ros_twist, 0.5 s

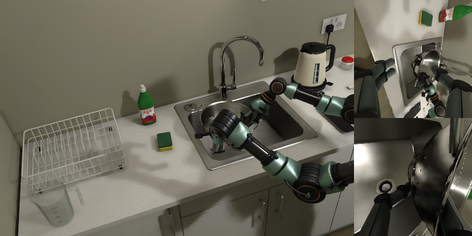R 665 -170 954, 51 38 -77, 62 46 64, 0, tips 0 -8 145, 12 6 146, -12 6 146. L 682 144 1135, 40 -48 -78, 46 -63 62, 74, tips 0 47 145, 12 -45 146, -12 -45 147. Camera 276 1029 2021, 41 -66 -62, -88 -45 -10

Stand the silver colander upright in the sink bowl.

right_twist: {linear: {x: -0.026, y: -0.073, z: -0.181}, angular: {x: -0.01, y: 0.01, z: -0.36}}
right_gripper: {position: 0.000}
right_thumb: {thumb_x: 0.000, thumb_y: 0.000, thumb_z: 0.000}
right_index: {index_x: 0.000, index_y: 0.000, index_z: 0.000}
right_middle: {middle_x: 0.000, middle_y: 0.000, middle_z: 0.000}
left_twist: {linear: {x: -0.022, y: 0.215, z: -0.032}, angular: {x: -0.03, y: -0.04, z: 0.68}}
left_gripper: {position: 0.074}
left_thumb: {thumb_x: 0.000, thumb_y: 0.000, thumb_z: 0.000}
left_index: {index_x: 0.000, index_y: 0.000, index_z: 0.000}
left_middle: {middle_x: 0.000, middle_y: 0.000, middle_z: 0.000}
